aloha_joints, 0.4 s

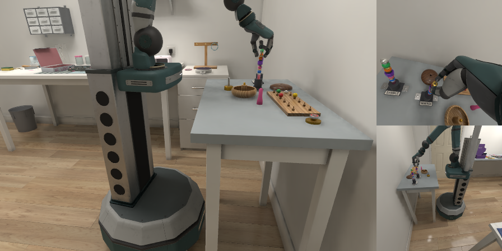R joints -14 0 131 11 33, 497 139 946, 1 34 -94, 98 -21 -7, 9, tips 15 29 124, 16 62 125, 6 45 65. Torso joints 526. Base. Camera 477 -845 1033, -27 88 -39, 96 28 -3
[-0.240, 0.004, 2.282, 0.197, 0.577, 0.10, 0.015, 0.029, 0.124, 0.016, 0.062, 0.125, 0.006, 0.045, 0.065, 0.526, 0.000, 0.000, 0.000]

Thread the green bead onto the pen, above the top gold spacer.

[-0.231, -0.004, 2.287, 0.199, 0.573, 0.17, 0.015, 0.024, 0.124, 0.015, 0.069, 0.125, 0.006, 0.045, 0.072, 0.526, 0.000, 0.000, 0.000]
